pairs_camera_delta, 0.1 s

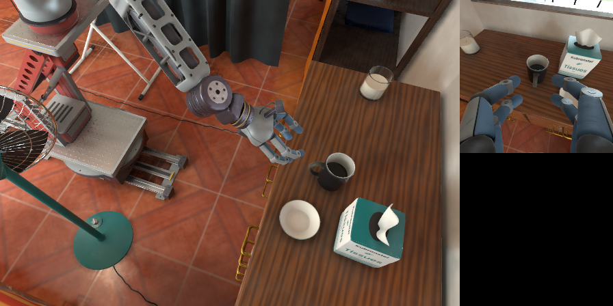R 157 -23 736, 80 37 47, -7 83 -55, 50, tips 18 -33 146, 18 33 146, -18 33 146, -18 -33 146. Camera 796, 1 -50 -87

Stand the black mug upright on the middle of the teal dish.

position x=+21 y=+11 z=+15 rotation rx=+2.3 ry=+3.8 rz=+4.8 grip=+1 thumb thumb_x=+0 thumb_y=+0 thumb_z=+0 index index_x=+0 index_y=+0 index_z=+0 middle middle_x=+0 middle_y=+0 middle_z=+0 ring ring_x=+0 ring_y=+0 ring_z=+0
